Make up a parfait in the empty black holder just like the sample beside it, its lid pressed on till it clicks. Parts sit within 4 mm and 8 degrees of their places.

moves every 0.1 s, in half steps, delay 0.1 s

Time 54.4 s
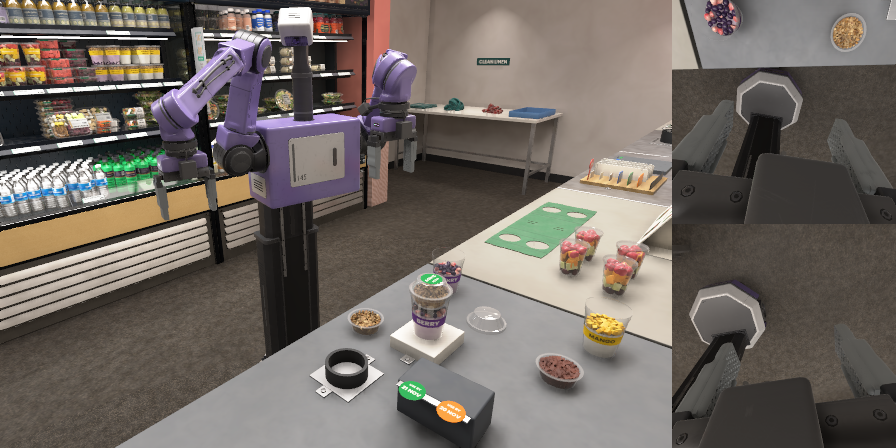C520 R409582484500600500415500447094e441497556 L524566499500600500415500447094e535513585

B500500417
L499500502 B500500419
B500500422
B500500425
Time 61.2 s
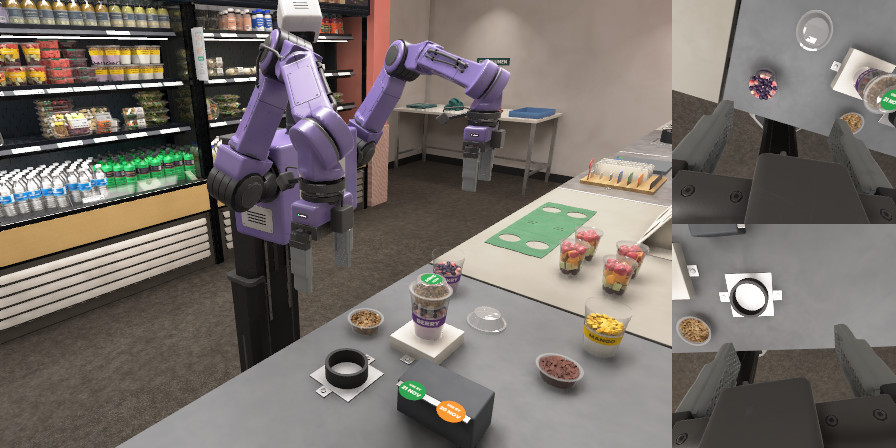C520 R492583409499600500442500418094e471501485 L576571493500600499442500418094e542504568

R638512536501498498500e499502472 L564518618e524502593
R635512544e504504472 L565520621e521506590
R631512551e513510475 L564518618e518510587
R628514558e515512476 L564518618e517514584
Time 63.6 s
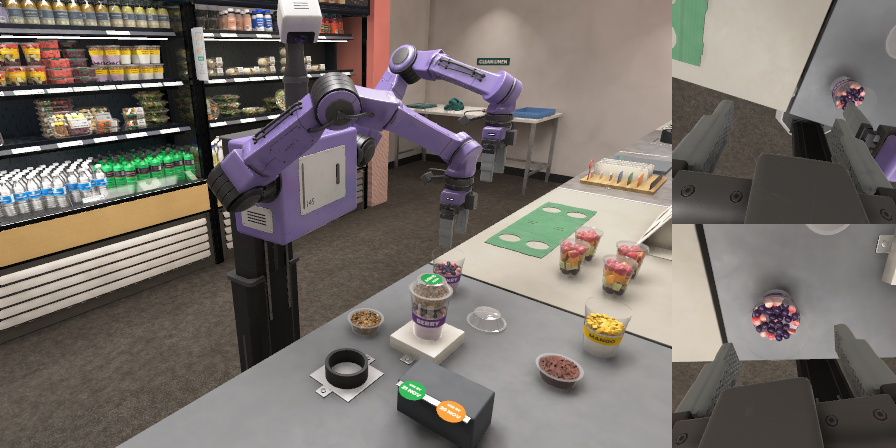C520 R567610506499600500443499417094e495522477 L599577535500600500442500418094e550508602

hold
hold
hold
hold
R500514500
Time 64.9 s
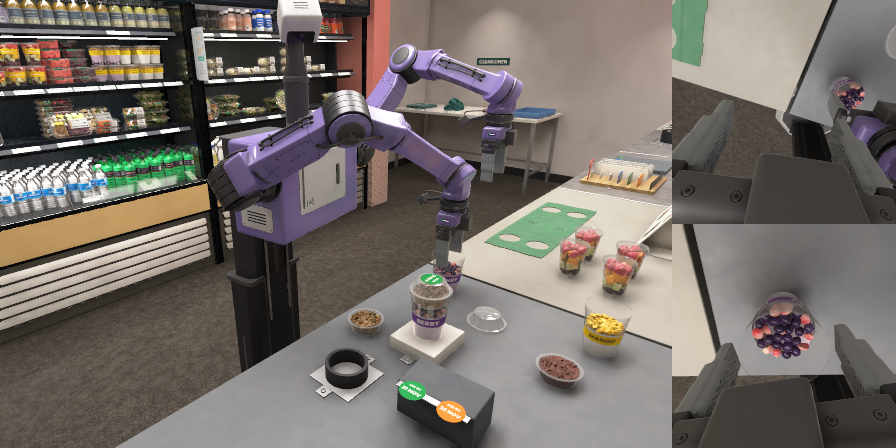C520 R567624508500600500444500417094e501530474 L599577535500600500442500418094e550508602

hold
hold
hold
R500500500500500500482
hold
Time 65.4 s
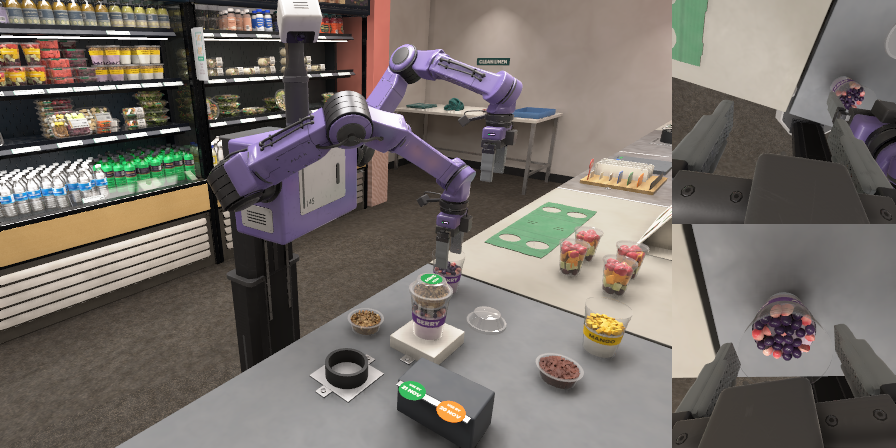C520 R567625508500600500444500417094e501531475 L599577535500600500442500418094e550508602

hold
hold
R500490500
R500474500
R497444497500502500500
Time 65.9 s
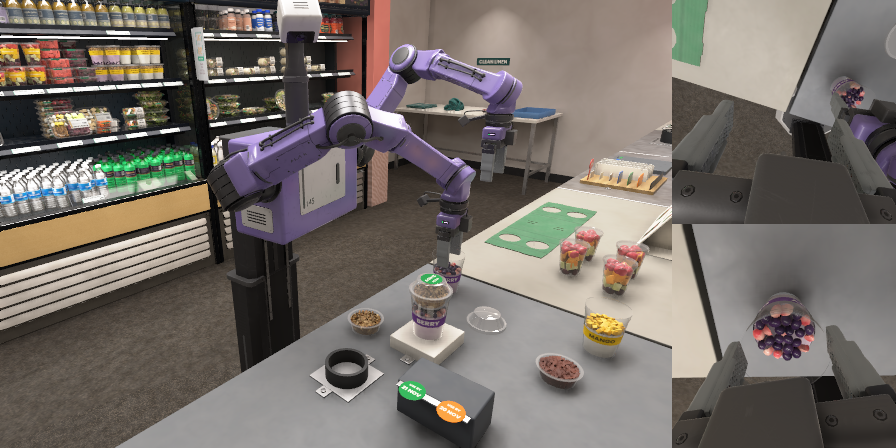C520 R567625508500600500444500417079e501531475 L599577535500600500442500418094e550508602

R493414491
R484388479500502500500
R475376470500504500500e447442471
R463374455
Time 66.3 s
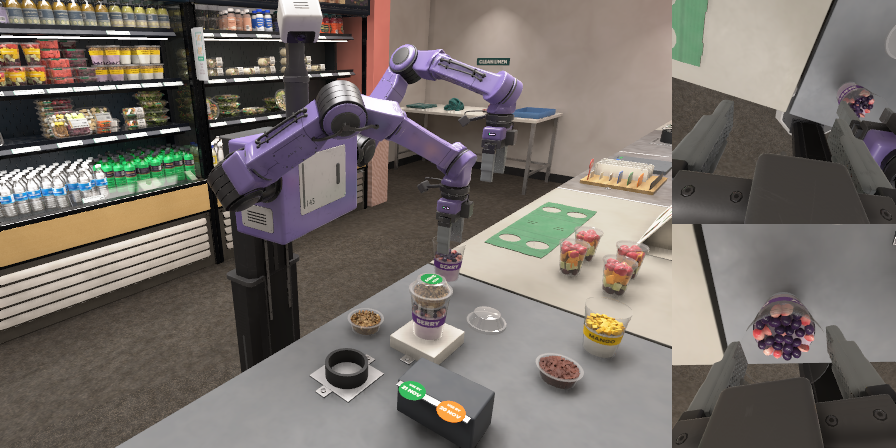C520 R566613507500600500443500418079e497524474 L599577535500600500442500418094e550508602

R451380440502504501500
R439392425
R430404416500504500500
R423420407e404460436
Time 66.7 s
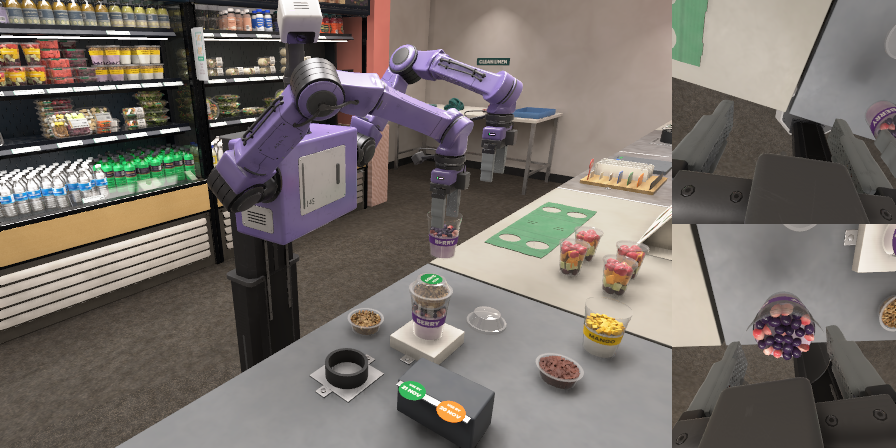C520 R559593498500600500442500419079e485514466 L599577535500600500442500418094e550508602

R418432401e401470433
R414448395499504502500e398480430
R412460390e396488435
R410472390e393498437
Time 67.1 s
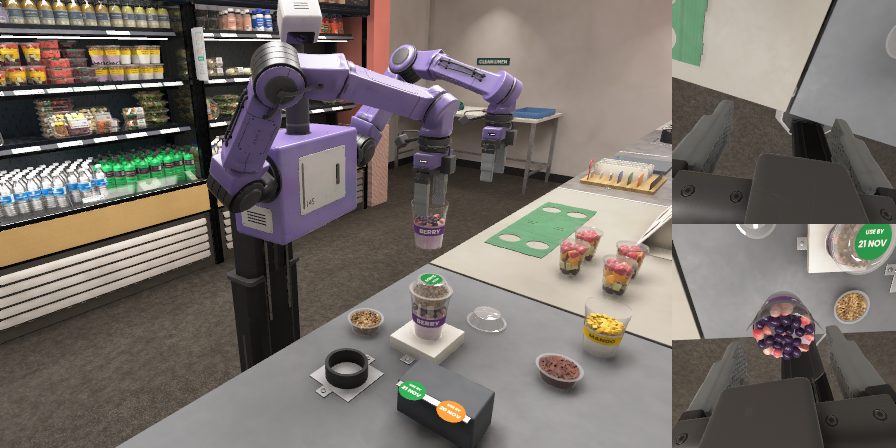C520 R546581482501600500440500420079e468508455 L599577535500600500442500418094e550508602

R408482389500502500500e392508439
R408494389500504500500e394518441
R408506389e396530440
R408518389499504502500e400552429
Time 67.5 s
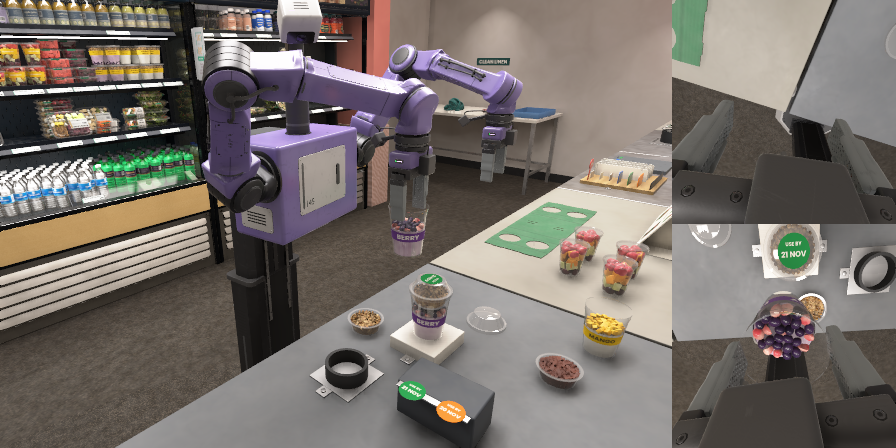C520 R530577463501600500439500421079e449509445 L599577535500600500442500418094e550508602

R409528391e403576421
R412544395499504502500e407592422
R415558398e411606428
R421574404501504503500e418612439
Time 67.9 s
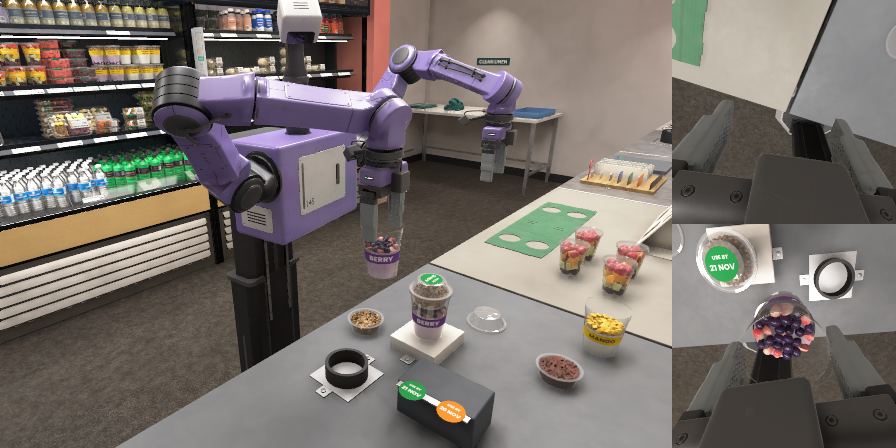C520 R515581445501600500437500422079e432519432 L599577535500600500442500418094e550508602

R429588413e426610451
R442602431499504502500
R455610448
R470602466500502500500
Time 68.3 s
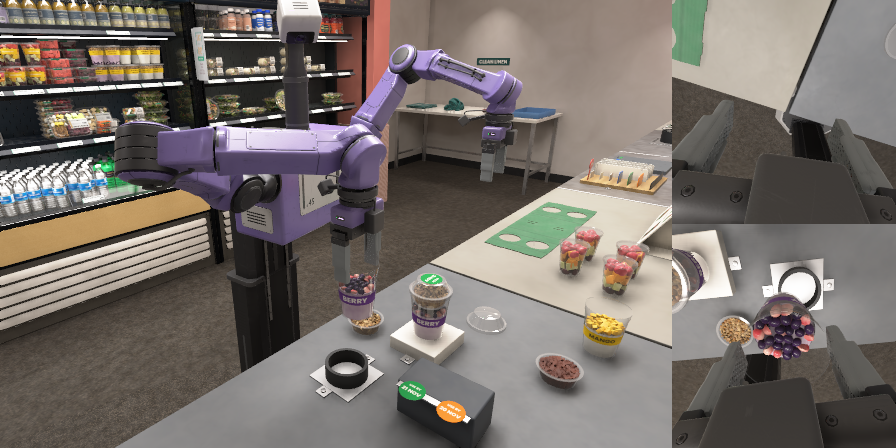C520 R503595430500600500436500423079e419538423 L599577535500600500442500418094e550508602

R483584481500502500500
R492556493
hold
hold
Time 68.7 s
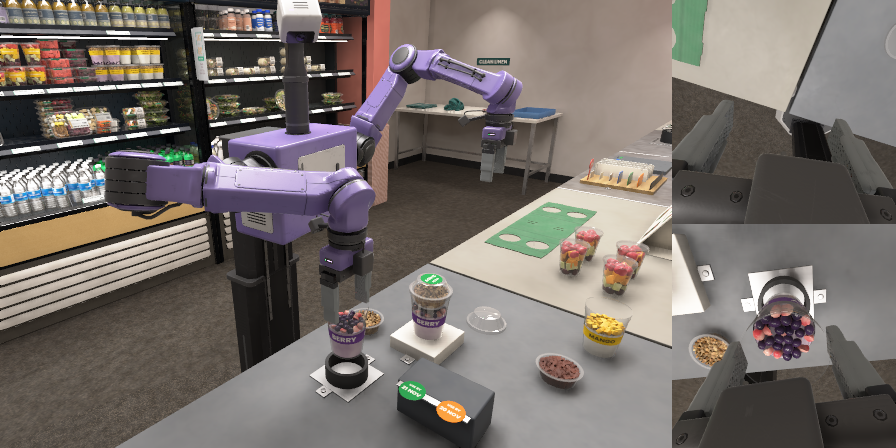C520 R499611425500600500435500424079e416546421 L599577535500600500442500418094e550508602

hold
hold
R500514500
R500530500
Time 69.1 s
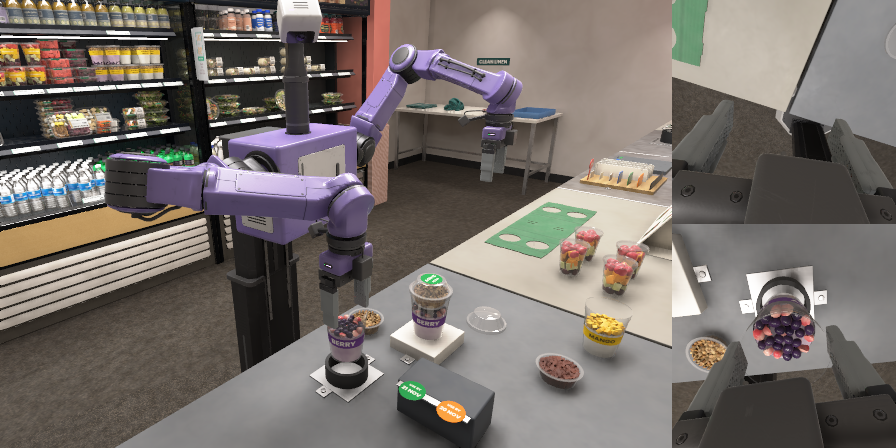C520 R499612425500600500435500424079e416547421 L599577535500600500442500418094e550508602

R499548502
R499554502e505520493
R497548501
R497538501
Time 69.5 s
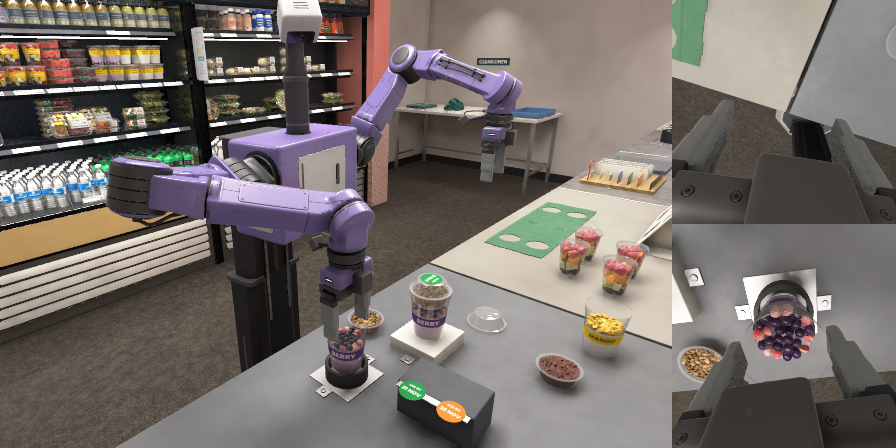C520 R499620425500600500435500424079e417548420 L599577535500600500442500418094e550508602

R499522502
R499510502
hold
hold
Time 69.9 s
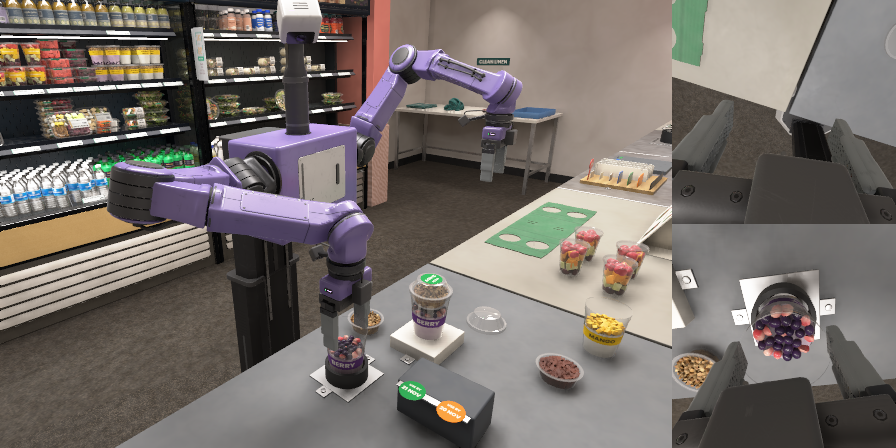C520 R499624426500600500435500424079e417550420 L599577535500600500442500418094e550508602

hold
R500500500500500500515
hold
hold
hold
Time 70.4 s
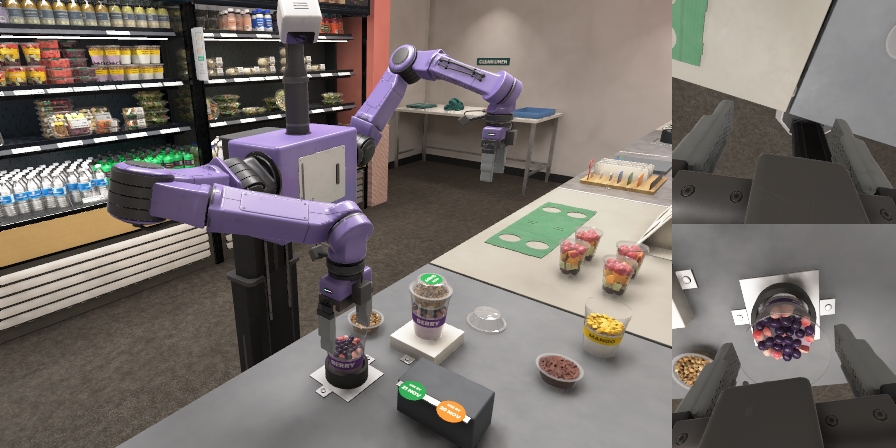C520 R499624426500600500435500424094e417550420 L599577535500600500442500418094e550508602

R500498500
R500484500
R501464503
R505446517500494500500
R510436538500488500500
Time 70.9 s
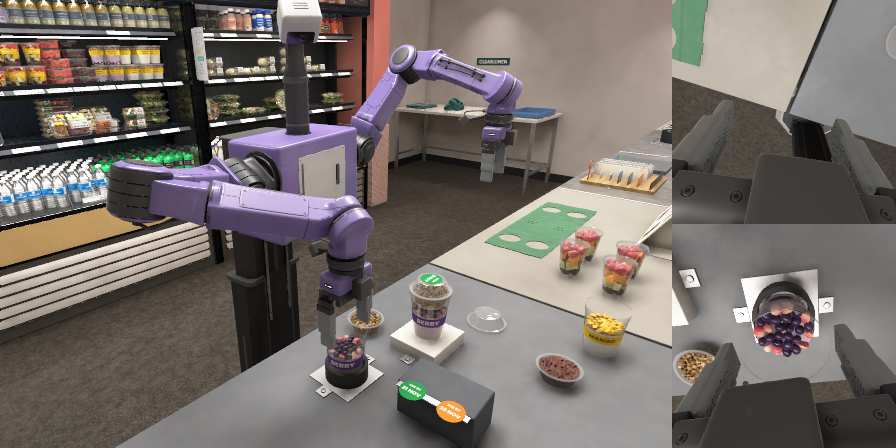C520 R499621426500600500435500424094e417550420 L599577535500600500442500418094e550508602

R520446569500480500500
R528466595500476500500e547450504
R533492611500474500500e566446504
R534512618502474501500e580452503
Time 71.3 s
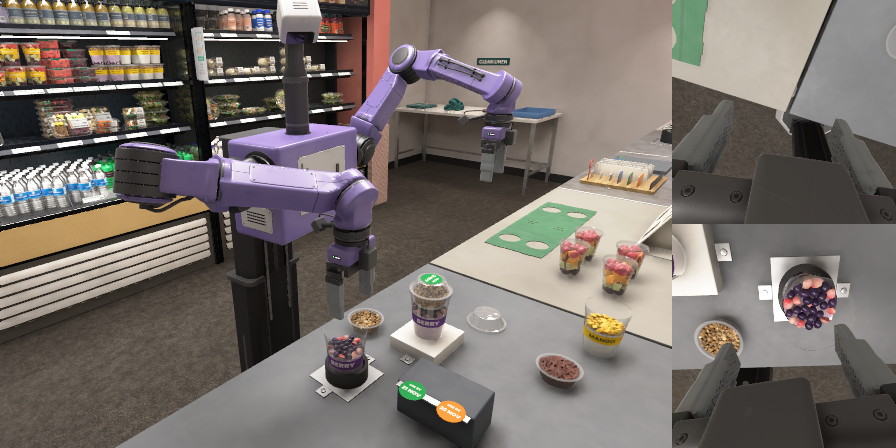C520 R502612437500600499444500417094e420543421 L599577535500600500442500418094e550508602

R533532616502474501500e592460505
R532548609502474501500e600472506
R527566597503474499500e601488504
R523578578503476499500e597504502
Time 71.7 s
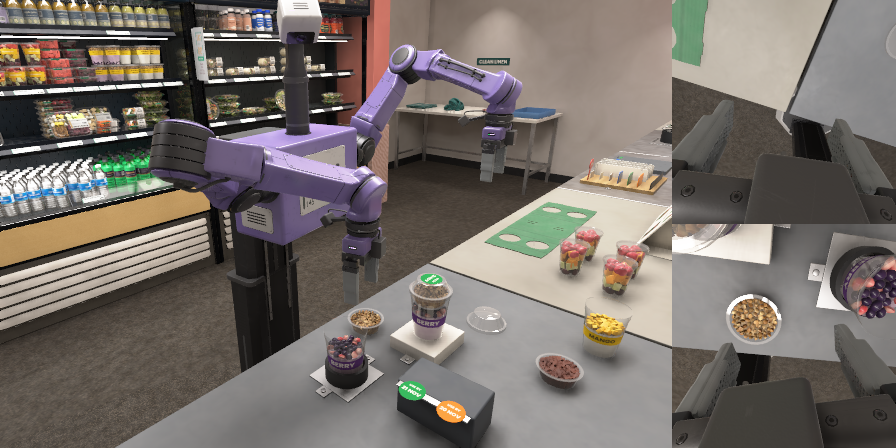C520 R508618456499600499457499410094e435535422 L599577535500600500442500418094e550508602

R515576554503480499500e575516499
R508564531503484499500
R504540514
hold
